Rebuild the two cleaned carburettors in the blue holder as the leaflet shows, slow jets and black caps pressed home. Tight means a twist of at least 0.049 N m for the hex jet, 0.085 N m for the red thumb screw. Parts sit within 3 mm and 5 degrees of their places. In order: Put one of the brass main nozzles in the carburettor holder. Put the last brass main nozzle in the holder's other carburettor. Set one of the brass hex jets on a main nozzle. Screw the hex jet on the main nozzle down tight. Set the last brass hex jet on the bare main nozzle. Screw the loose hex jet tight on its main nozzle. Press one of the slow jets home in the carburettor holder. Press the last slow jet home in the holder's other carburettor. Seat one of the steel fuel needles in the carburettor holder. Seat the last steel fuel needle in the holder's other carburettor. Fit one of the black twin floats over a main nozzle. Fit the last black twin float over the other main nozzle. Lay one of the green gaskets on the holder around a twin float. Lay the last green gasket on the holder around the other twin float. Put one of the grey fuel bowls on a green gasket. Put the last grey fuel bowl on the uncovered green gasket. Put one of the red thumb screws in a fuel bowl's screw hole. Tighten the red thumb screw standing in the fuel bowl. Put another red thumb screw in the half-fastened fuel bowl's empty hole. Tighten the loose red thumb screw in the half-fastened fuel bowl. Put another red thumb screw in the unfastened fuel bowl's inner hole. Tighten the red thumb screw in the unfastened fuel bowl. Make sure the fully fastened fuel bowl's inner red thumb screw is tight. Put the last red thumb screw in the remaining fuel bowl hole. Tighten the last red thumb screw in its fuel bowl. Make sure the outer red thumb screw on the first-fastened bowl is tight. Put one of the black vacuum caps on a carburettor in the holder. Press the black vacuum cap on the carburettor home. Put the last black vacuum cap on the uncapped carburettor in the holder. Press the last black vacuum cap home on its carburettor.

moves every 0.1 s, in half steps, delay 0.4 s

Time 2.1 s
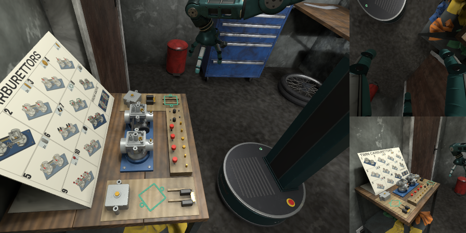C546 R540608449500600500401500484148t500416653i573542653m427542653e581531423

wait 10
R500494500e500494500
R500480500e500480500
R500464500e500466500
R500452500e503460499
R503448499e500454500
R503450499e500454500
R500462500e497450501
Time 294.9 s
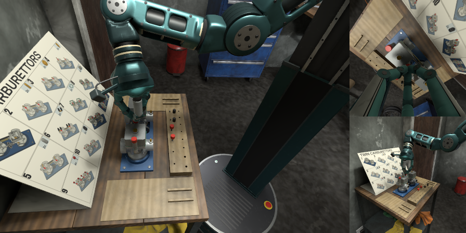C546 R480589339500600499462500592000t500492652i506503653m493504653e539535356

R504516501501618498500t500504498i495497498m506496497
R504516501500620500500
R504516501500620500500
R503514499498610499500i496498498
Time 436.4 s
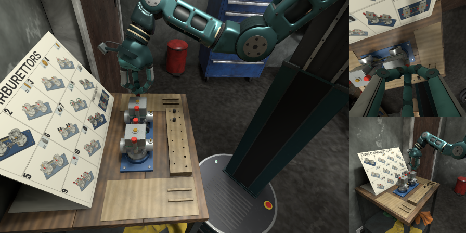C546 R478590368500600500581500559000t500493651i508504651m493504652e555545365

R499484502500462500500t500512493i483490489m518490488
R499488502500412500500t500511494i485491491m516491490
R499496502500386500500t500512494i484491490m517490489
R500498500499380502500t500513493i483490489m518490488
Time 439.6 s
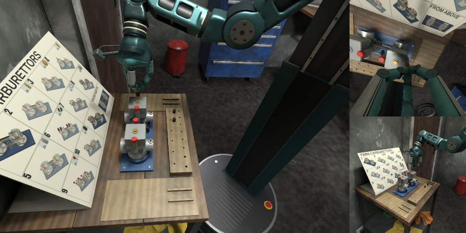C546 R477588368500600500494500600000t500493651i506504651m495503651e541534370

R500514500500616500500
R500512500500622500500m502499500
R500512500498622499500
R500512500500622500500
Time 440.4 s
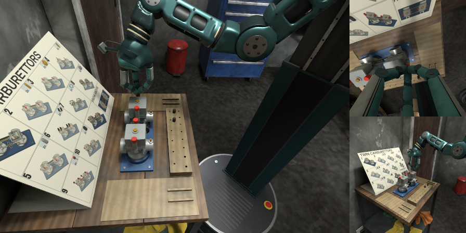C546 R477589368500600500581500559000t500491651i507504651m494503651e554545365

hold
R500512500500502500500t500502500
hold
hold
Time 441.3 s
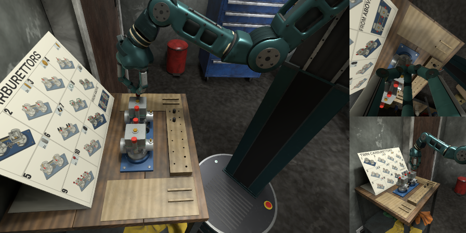C546 R478589368500600500600500509000t500491652i508505651m494504651e559548361

R500498500499380502500
R497500501499380502500t500503499i498499499
R497500501500382500500
R497500501500382500500
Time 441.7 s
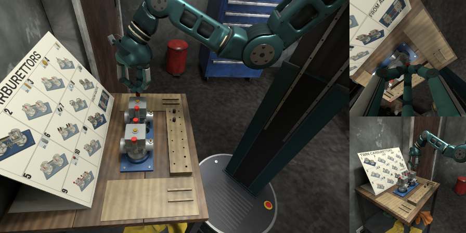C546 R478588368501600500583499556001t500491652i508505651m493504652e555545365

R498500499498388499500
R501512498498426499500
R501522498500478500500i497498499
R502522501500542500500
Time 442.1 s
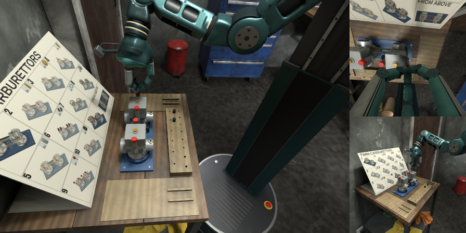C546 R477588368500600501514499599000t500492652i508505651m493504652e544537369

R500510500500590500500m503498499
R500510500500616500500t500506497i493496496m508495496
R500510500500622500500t500507497i491495495m509495495
R500510500500622500500t500508496i490494494m510494494
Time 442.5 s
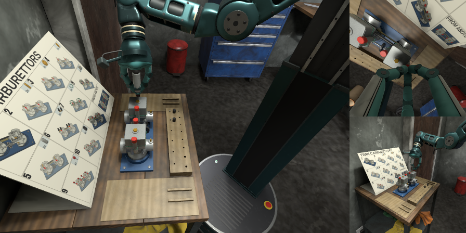C546 R477590368500600500492500600000t500492652i508505651m493504652e540534370

R500510500500622500500t500508496i489494493m512493493
R500510500500622500500t500509496i488493493m513492493
R500508500500614500500t500510495i487492492m514492492
R500496500499576502500i485492492m515491491
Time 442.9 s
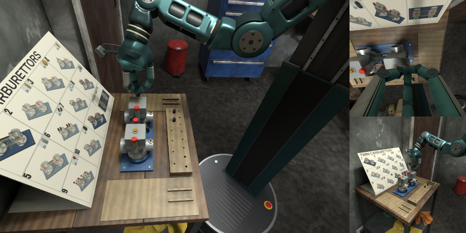C546 R478590368500600500567500575000t500493651i508504651m493504652e552543366

R500486500501526503500t500511494i484491490m517490490
R499484502502462501500t500513493i483490489m518490489
R499488502500412500500t500511494i486492491m516491490
R499496502500386500500t500512494i485491490m516491489
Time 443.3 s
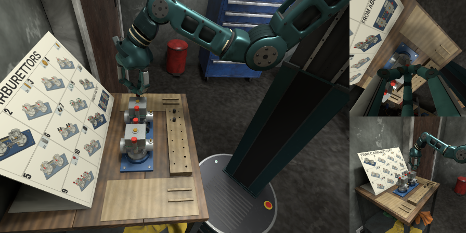C546 R478590367500600500599500512000t500493652i507504652m493504652e558547362

R498500499499382502500t500513493i484491489m517490488
R497500501499380502500t500514492i483490488m518489487
R497500501498380499500i482489487m519489486
R497498501500382500500t500515491i481489486m520488485
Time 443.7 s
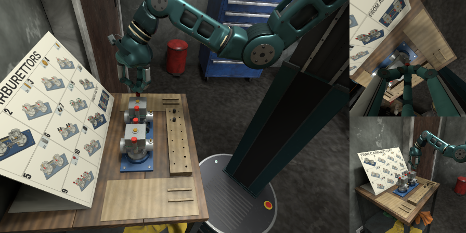C546 R478588368501600500583499556000t500493652i506504652m494503652e555545365

R498500499500388500500t500516490i480488485m521488484
R501512498498426499500t500510494i487493491m514492490
R501524498498478499500t500503498i496497497m505497497
R500522500500542500500t500500499i498499498m503499498
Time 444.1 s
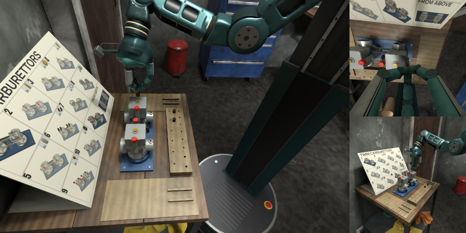C546 R477588368500600500514500599000t500493652i506504652m494503652e544537369

R500514500502590501500
R500514500500616500500i498499499
R500514500500622500500m502499499
R500514500500624500500i498499499
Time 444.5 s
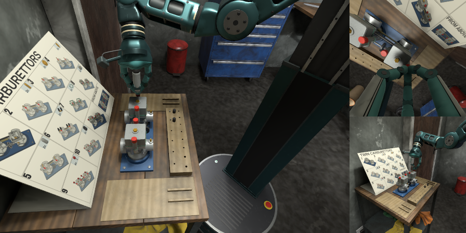C546 R477589368500600500492500600000t500492652i507504651m494503651e540534370

R502514501500624500500
R502512501500622500500
R500510500500614500500
R500498500499576502500
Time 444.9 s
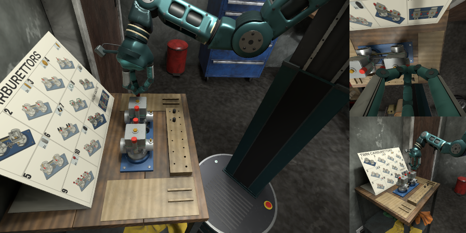C546 R477589368500600501567500574000t500491652i507504651m494504651e552543366

R500488500499526502500i499499500
R500486500499462502500i498499499
R500490500500412500500
R499496502500386500500
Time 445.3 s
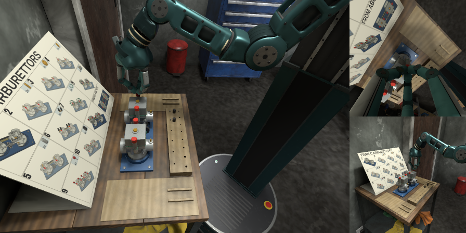C546 R478589368501600500599499512000t500491652i507504651m494504651e558547362

R497498501499380502500t500502499
R497500501499380502500
R497500501499380502500
R497500501500382500500i497498499
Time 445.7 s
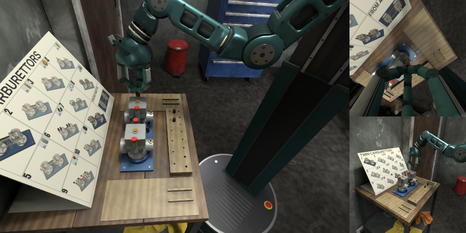C546 R478588368501600500583499556000t500491652i508504651m493504652e555545365

R498500499500390500500t500503499
R501512498498428499500m504498499
R501522498498478499500
R502520501500540500500
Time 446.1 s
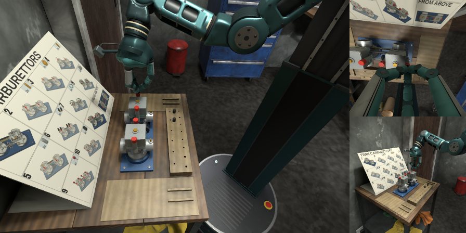C546 R477588368500600500514500599000t500491651i508504651m493504652e544537369

R502514501502590501500
R502514501500616500500
R500512500498622499500
R500512500498622499500
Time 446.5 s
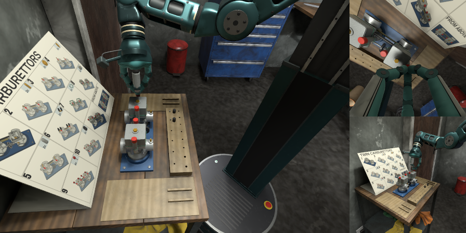C546 R477589368500600500492500600000t500492652i506504651m492504653e540534370

R501512498500622500500
R501512498500624500500
R501512498500616500500
R500512500499576502500
